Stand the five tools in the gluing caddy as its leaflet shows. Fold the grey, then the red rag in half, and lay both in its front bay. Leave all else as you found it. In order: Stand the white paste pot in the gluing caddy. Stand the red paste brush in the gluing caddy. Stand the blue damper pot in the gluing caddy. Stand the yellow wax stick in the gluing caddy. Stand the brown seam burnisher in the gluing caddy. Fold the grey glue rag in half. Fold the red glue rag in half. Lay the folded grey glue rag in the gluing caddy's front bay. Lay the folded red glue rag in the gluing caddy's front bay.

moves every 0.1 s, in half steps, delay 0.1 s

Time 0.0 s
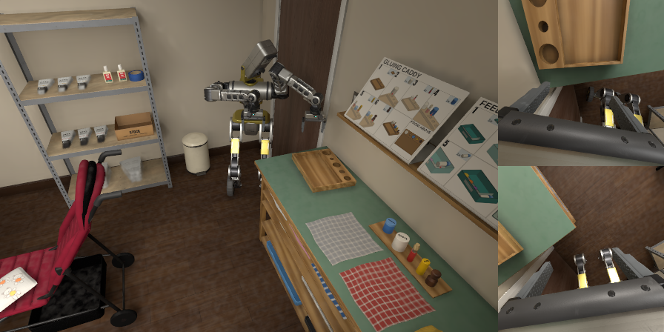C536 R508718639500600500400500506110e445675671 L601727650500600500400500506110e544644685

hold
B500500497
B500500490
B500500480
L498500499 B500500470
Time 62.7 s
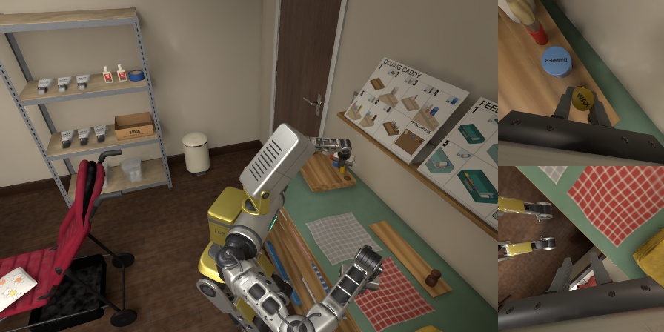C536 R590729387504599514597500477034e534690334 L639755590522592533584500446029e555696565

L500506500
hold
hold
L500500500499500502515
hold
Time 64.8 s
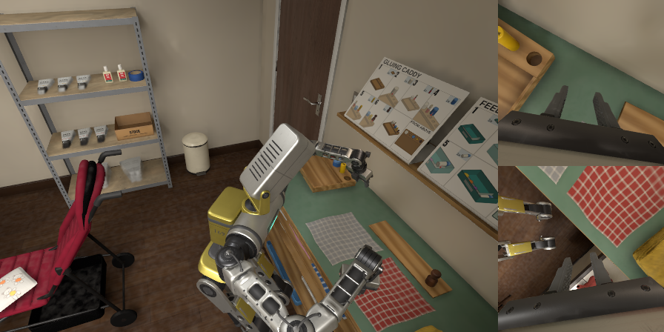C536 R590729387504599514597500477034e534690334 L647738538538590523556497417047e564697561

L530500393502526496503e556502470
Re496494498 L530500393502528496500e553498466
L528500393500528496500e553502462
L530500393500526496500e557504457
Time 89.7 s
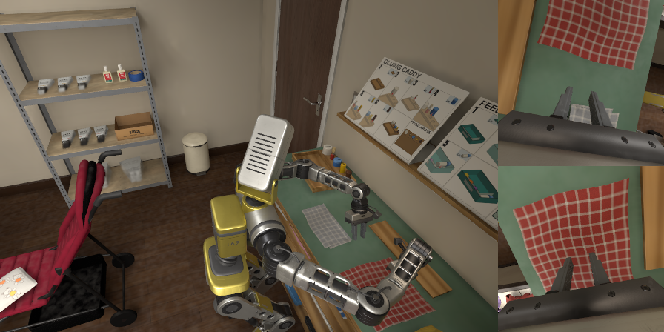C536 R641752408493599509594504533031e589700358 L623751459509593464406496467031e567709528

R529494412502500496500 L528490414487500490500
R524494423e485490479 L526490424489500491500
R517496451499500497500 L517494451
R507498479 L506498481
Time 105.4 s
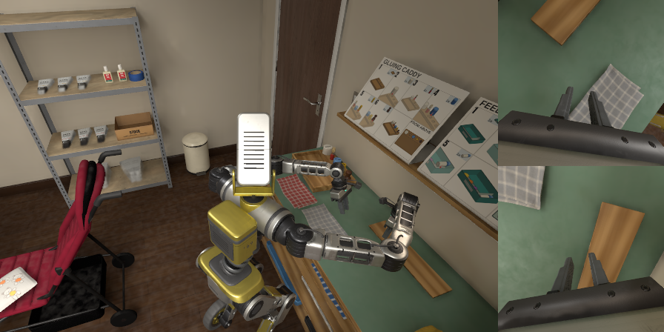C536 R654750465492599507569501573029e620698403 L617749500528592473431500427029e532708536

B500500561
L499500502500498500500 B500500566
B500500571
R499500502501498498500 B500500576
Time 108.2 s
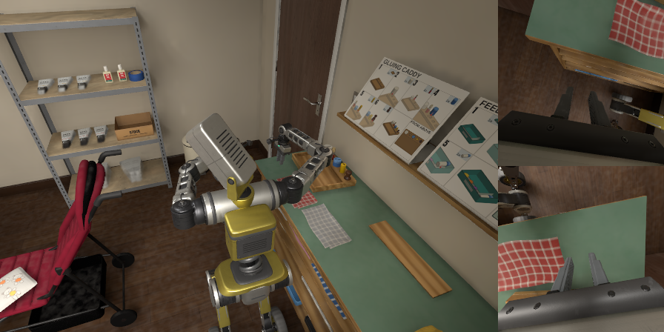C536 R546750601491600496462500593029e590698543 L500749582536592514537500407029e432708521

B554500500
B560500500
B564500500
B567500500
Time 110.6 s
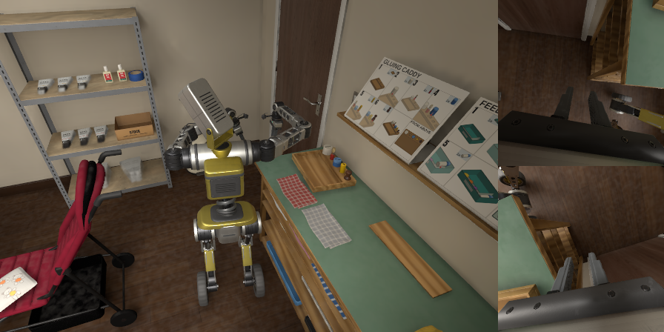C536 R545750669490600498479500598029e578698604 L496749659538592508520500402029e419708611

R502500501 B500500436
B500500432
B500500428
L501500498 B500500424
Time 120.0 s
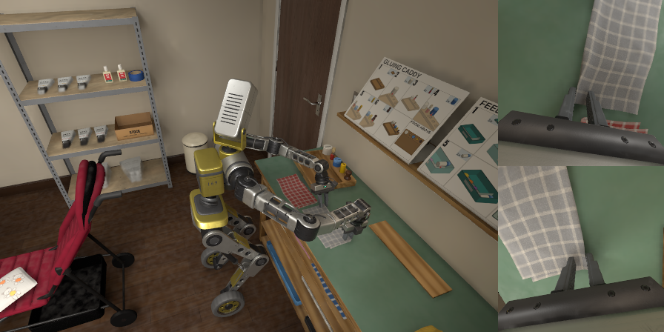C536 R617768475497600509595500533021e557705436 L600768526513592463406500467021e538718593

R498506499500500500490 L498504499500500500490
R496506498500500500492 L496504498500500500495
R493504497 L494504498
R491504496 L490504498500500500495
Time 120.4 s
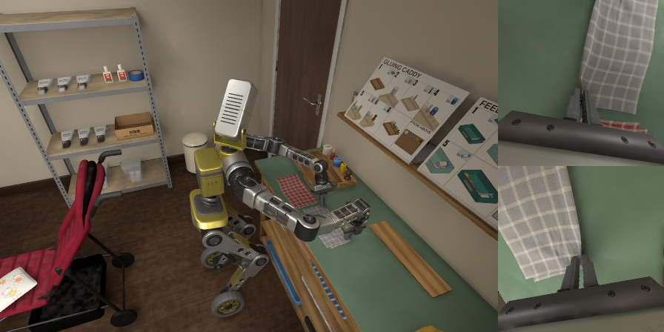C536 R617768475497600509595500533009e556705436 L600768526513592463406500467006e538718593

R491502496 L490502498
R491500496500500500500 L491500501
R492500494 L494498499
R495498496 L496498500
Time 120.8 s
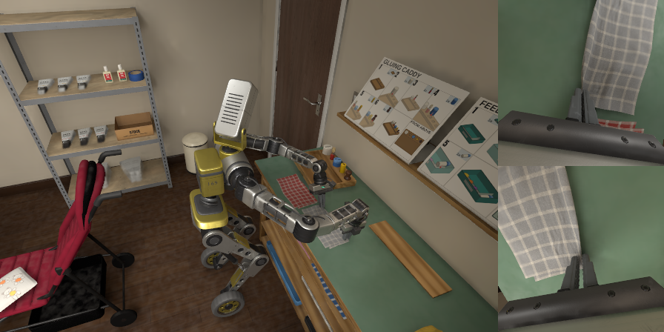C536 R615768475497600509594500533008e555704434 L598767525513592463405500467002e538718595

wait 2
L500500500
hold
R498498499 L498496499
R493472497502500496500 L493470497502500496500
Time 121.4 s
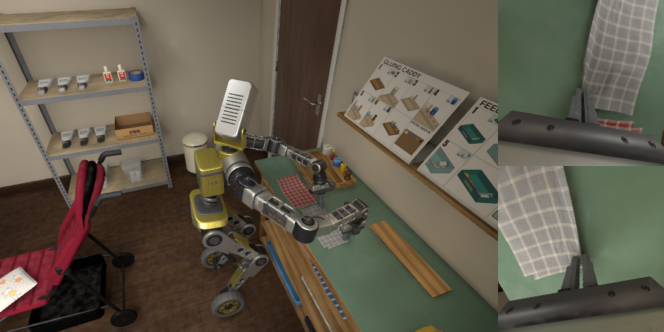C536 R615768474497600509595500533007e554704433 L597767525513592463406500467002e538718595

R485440494503500493500 L486440496503500493500e507466520
R479414493504500491495 L479414493504500491500
R478402495505500489500 L477402492505500489500
R479398498505500489500e470470474 L477398497505500489500e503474508
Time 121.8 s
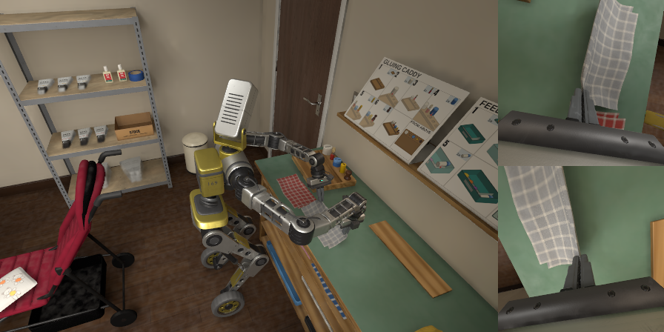C536 R612756473501599511594495533003e550701429 L594756524517592465406505467002e539712599

R481400505505500489500 L482400507505500489500e505444515
R492410534505500489500 L494412534507500490500
R504424562507502490500 L508426562508502491500
R516448585507502494500 L519448584507502494500
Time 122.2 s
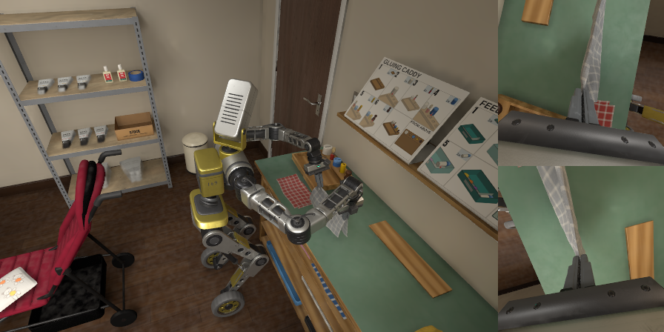C536 R609733478511598515593484532002e546695425 L591732528526591469407516468002e539701603

R523466594509500495500 L527466596507502494500
R525478600509500495500 L530480602507502494500
R526486602508502492500 L530486602507502494500
R526492602508502492500 L530492602509500495500
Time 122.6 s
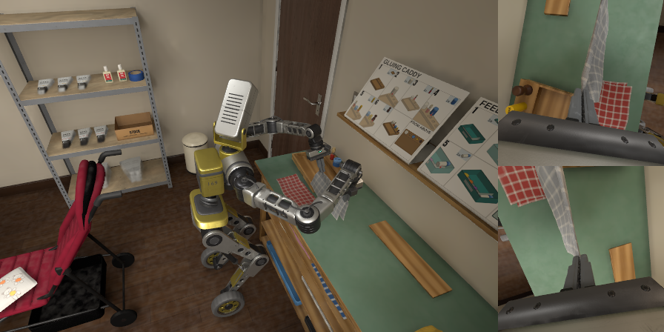C536 R613726495515597520593480530002e556693435 L596726547529592473407521470002e536697614

R526496602509502495500e541490563 L530498604509500495500
R526500602509502495500e537488566 L532500605509502495500
R526500602508502492500 L532502605508502492500
R525498600508500492500 L530500604508500492500
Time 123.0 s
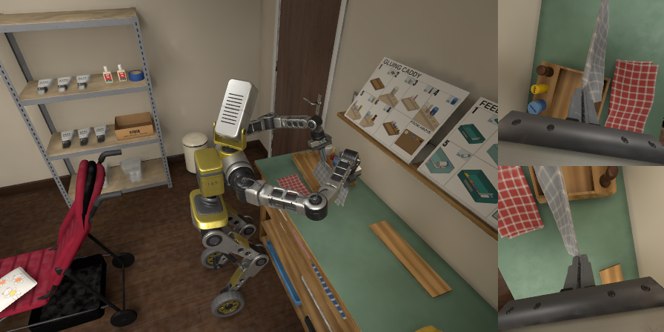C536 R618725518519595525593475528002e565691449 L603725569532592478407526472002e532697624

R524498602508500492500 L530502604507500494500e480492533
R526500602508502492500 L532502605509500495500
R526502602508502492500 L532502605509500493500
R526504602507500494500 L530504602508500492500
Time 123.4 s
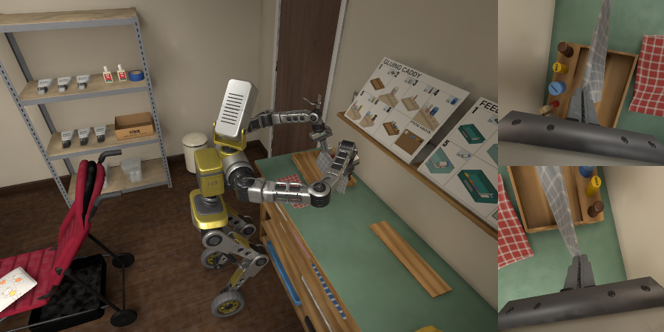C536 R624725540524593530591469525002e571690466 L610725592536591482409531475002e528696631

R527504601508500492500 L530506604507500494500
R525508600508502492500 L530510604507500494500
R526510598508502492500e496500592 L529510599508500492500
R523512590507500494500e490498589 L526512592507500494500
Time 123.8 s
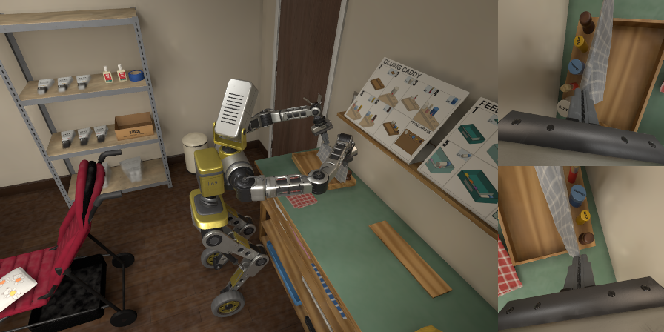C536 R630726565528589535590463523002e574691485 L617726617541590487410537477002e526696634

R521508574507500494500 L522510577507500494500
R512506542 L514506543
L505502513
L500498500
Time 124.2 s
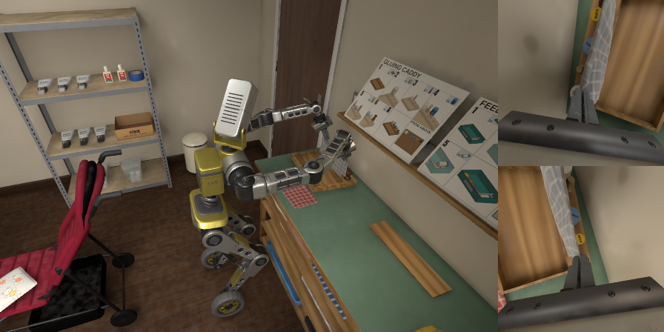C536 R633728578531587538589460521002e571691502 L621728630544589490411541478002e527696633

hold
hold
hold
hold
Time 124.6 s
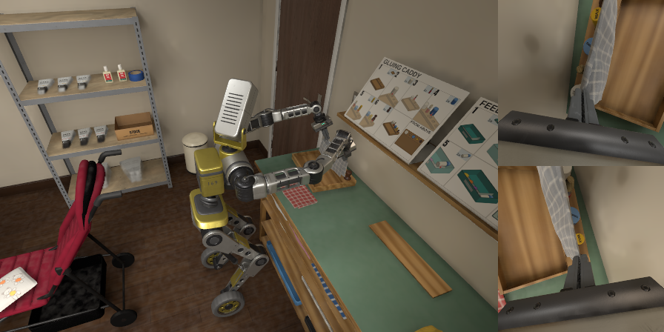C536 R633728578531587538589459521002e571691502 L621728630544589490411541478002e527696633

hold
hold
hold
hold
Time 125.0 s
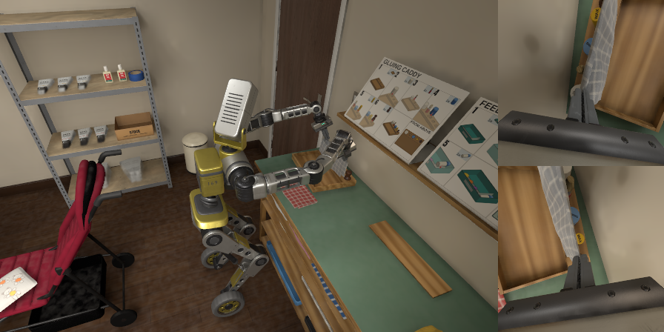C536 R633728578531587538589459521002e571691502 L621728630544589490411541478002e527696633

hold
hold
hold
hold
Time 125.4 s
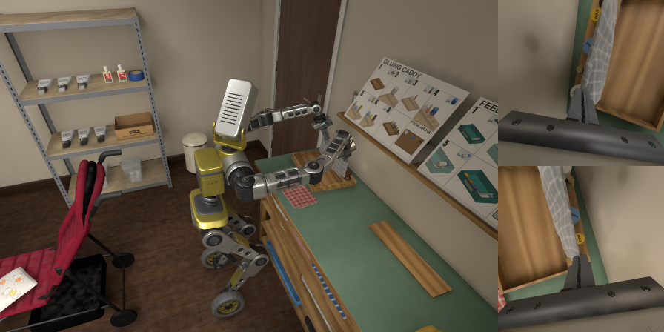C536 R633728578531587538589459521002e571691502 L621728630544589490411541478002e527696633

hold
hold
hold
hold
hold
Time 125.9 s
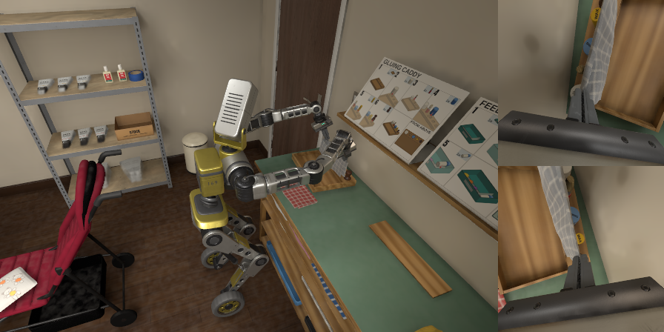C536 R633728578531587538589459521002e571691502 L621728630544589490411541478002e527696633

R484524497 L484524497
R466546494 L464546493
R448554489 L444552489
R436546486 L435544485e440530559
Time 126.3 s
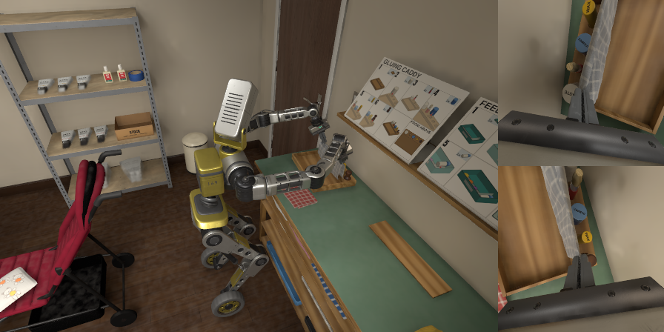C536 R630733577531587538589459521002e573694497 L617733629544589491411541478002e523700638

R434544483 L433544484
R437548484e504514456 L437548484
R443550486 L441550486
R443550485 L443550486
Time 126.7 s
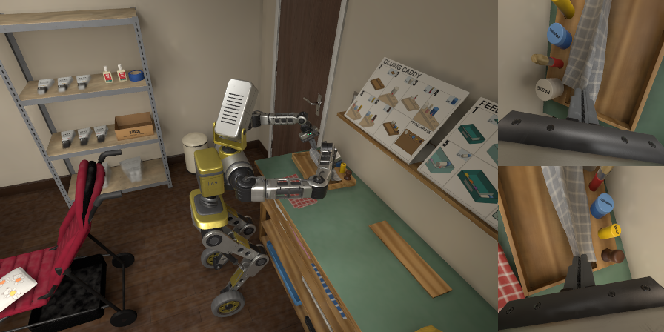C536 R616743574531587538589459521002e574698485 L603743626544589491412541478002e510706649

R443550485 L445550487
R445548485 L445550485
R449546487 L447546486
R455540489 L455540489
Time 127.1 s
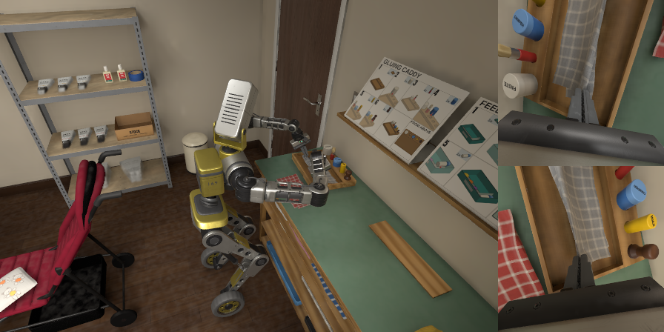C536 R602755571531587538589459521002e574703479 L589755623544589490411541478002e500712654

R472526495 L472524495
hold
R501500498 L500500500
hold
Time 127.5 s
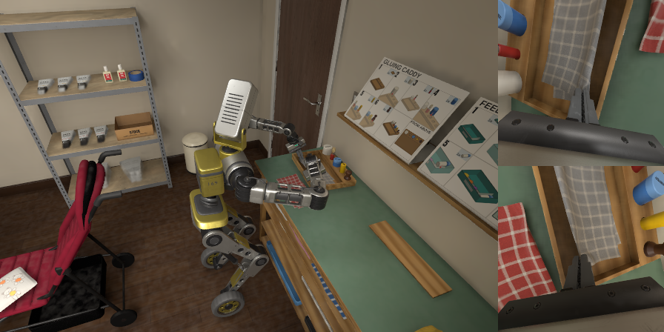C536 R598760570531587538589459521002e573706477 L584760621544589490411541478002e495714657

hold
R500500500500500500511 L500500500500500500511
hold
hold
hold
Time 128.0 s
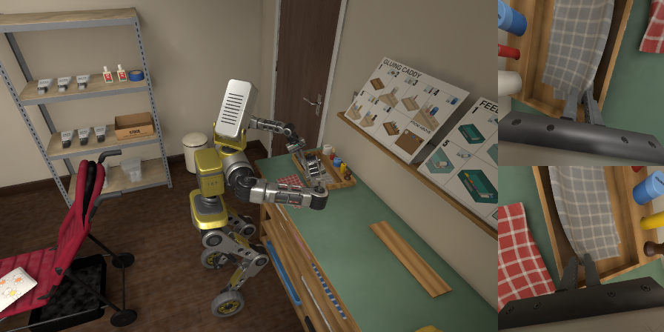C536 R598759569531587538589460521013e573706477 L585760621544589490411541478013e495714656

hold
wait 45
R500498500500500500504 L500500500500500500505
R490484498 L492484499
R479464493498500499506 L479462493500500500509
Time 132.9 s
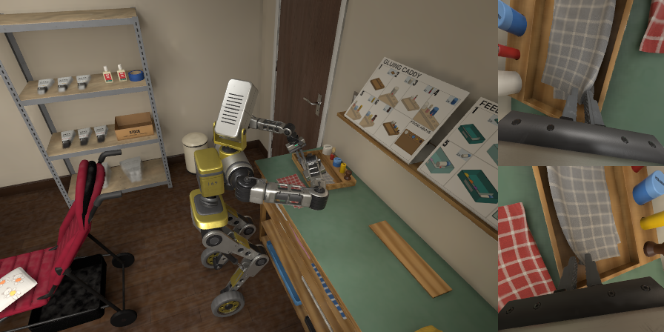C536 R597759569531587538589460521018e573706477 L584759621543590490411541478018e495714656

R473458477494498504500e500468480 L472456475499498506500
R476464459490498513503 L470466453499494517500
R484480441484498522500 L474480433500492526500
R489492430478498526503 L476492418497490532505
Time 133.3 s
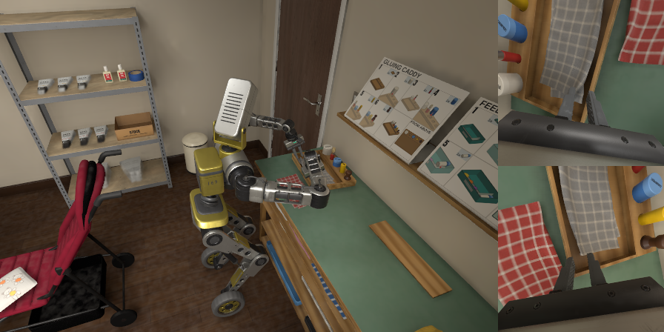C536 R592751563525591534591466524024e573700473 L578751614537593491409534476022e496710657

R491496424476496527500 L480496413497490533500
R491496424476494527500 L481498412499492534500
R492498431476494525500 L482496419498492530500e565490454
R494500439480494522500e497490486 L483498428497492527500e552490459
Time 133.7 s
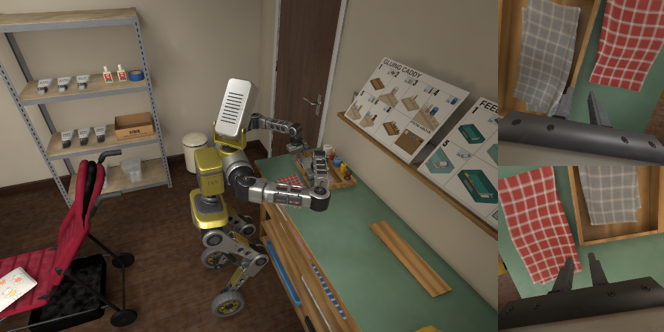C536 R590750547505598518594489531027e572698467 L574750595514599492405510469027e511709648

R496498459487496514500 L489498454498496519500
R499498482 L495498481499500508503
R499502497497500501500
hold
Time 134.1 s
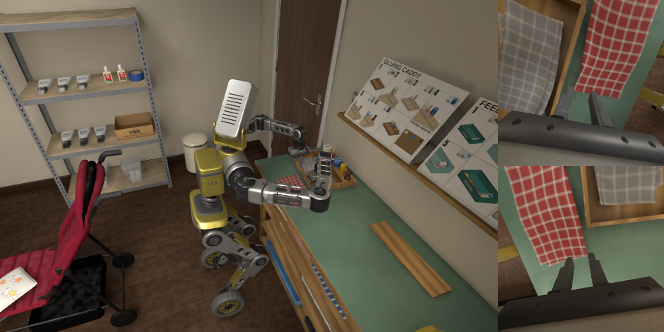C536 R589750540497599510594500534027e572696465 L572750587503600491406500466030e519707641

hold
hold
R503524499 L501524503500498500500
R508548497 L499550506
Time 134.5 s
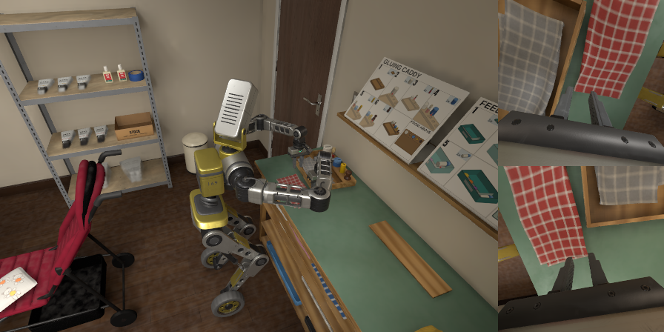C536 R589750540497599510594500534027e572696465 L572750588503600491406500466030e519707642

R510560496500498500500 L501562509500498500500
R508558497 L499558506
R503554499 L499554506501498498500
R501546498 L500546504
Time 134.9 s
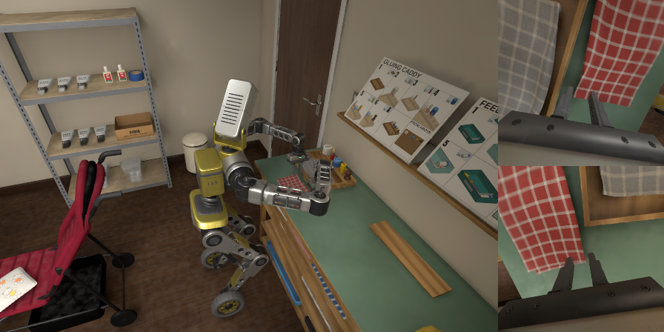C536 R591763539496600509594500535027e572702465 L572763589503600491406500465030e517713642

R501528498 L500530500
R502514501 L501514498
R500506500 L500506500
R500506500
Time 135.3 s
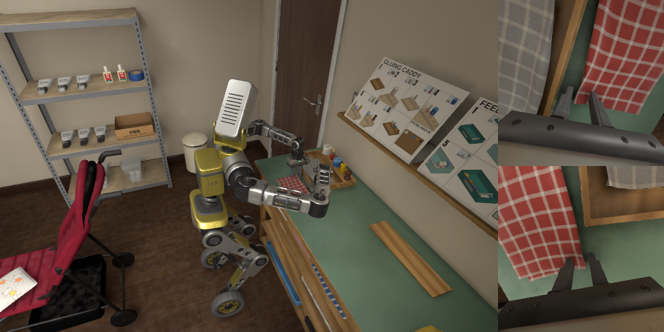C536 R591768539497599509594500535028e571705465 L572768589504600491406500465030e516716642

L500504500
R500506500500498500493 L500504500500500500491
L498504499
R498506499
hold
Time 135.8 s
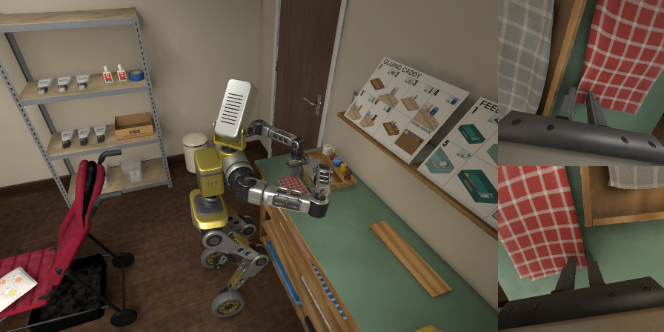C536 R591768539496600509593500536021e571705466 L572768589504600491406501465021e516716642

R500506500500502500491 L500504500499500502490
R498506499500502500490 L498504499499500502490
R496506498500500500496 L496504498500500500496
R494506498 L493504497
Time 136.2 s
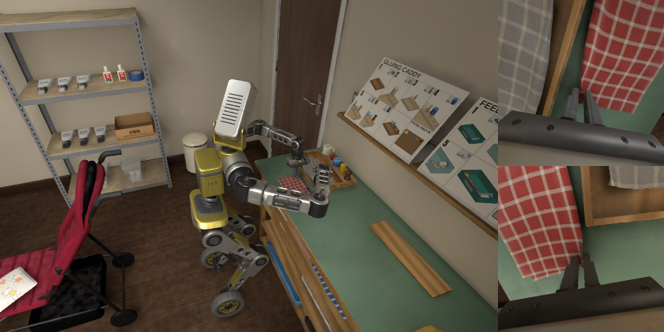C536 R591768539496600509594500535011e571705465 L572768589503600491406500465011e516716642

R491504496 L490504498
R489502495 L490502498500500500495
R489500495 L490500498
L492498499
